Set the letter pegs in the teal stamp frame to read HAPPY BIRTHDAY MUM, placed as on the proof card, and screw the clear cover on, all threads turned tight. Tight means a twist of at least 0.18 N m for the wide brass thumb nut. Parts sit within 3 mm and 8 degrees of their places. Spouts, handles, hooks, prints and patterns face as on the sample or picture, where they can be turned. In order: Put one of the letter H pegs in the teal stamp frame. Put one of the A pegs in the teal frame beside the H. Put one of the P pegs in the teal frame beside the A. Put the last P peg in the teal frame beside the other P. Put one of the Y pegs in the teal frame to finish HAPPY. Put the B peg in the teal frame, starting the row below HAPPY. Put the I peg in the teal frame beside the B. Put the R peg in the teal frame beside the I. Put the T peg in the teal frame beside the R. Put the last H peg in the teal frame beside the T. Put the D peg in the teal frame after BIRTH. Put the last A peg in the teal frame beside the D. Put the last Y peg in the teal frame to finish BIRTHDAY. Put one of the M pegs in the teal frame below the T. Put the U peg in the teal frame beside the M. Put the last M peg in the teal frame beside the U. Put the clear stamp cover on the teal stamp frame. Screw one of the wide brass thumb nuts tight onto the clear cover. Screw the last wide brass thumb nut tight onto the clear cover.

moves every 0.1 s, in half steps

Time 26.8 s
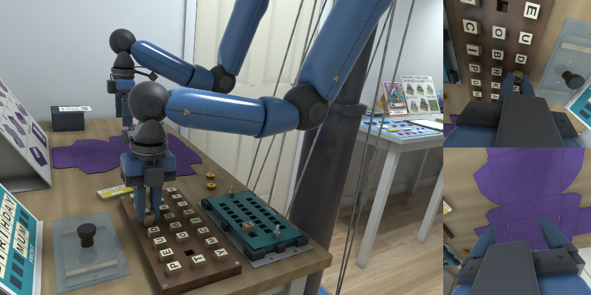C518 R428565485500600500455500589094e501529508 L467586387500600500412500453019e544528410

L538438503
L569460506
L594486509
L607498510
L609500511
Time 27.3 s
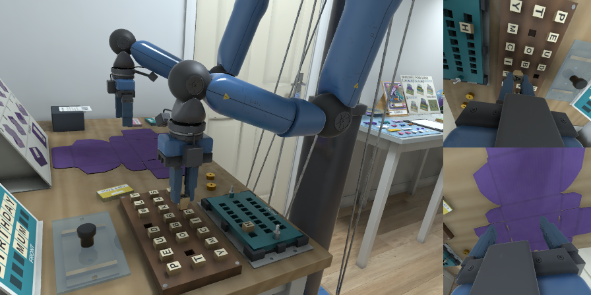C518 R428565485500600500455500589094e501529508 L484576388499600500412499453019e562532415

L607500510
L603502511
L590504508
L571506506
L544516504
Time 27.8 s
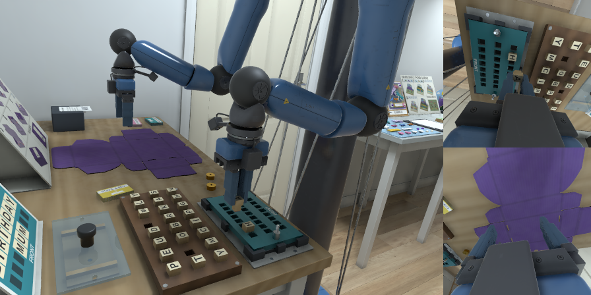C518 R428565485500600500455500589094e501529508 L513576391500600500412500453019e585532424

L523528503
L508534500
L502532500
L500518500
hold
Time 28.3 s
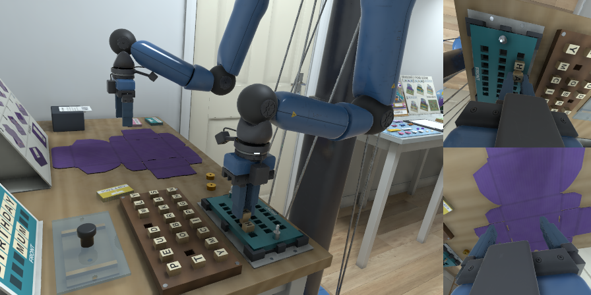C518 R428565485500600500455500589094e501529508 L516584391500600500412500453019e588531426

hold
hold
hold
L500510500
L500520500
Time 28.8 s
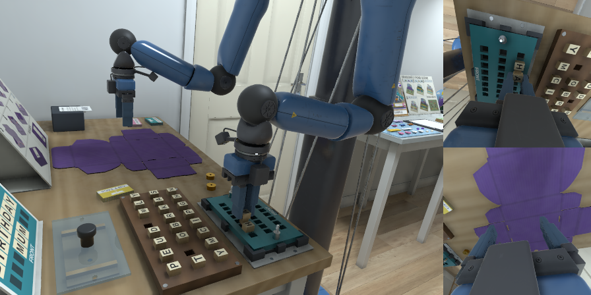C518 R428565485500600500455500589094e501529508 L516584391500600500412500453019e588531426

L500522500
L500522500500500500510
hold
L500504500
hold
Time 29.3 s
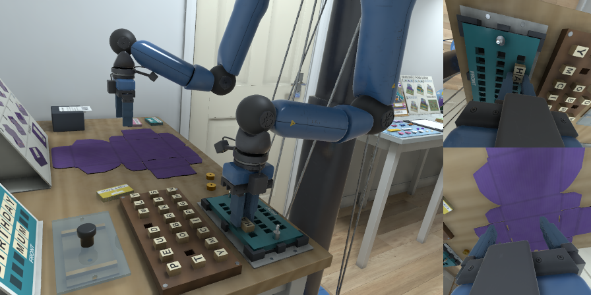C518 R428565485500600500455500589094e501529508 L516589391500600500412500453028e588531426

L500500500
hold
hold
hold
L500480500
L498460499
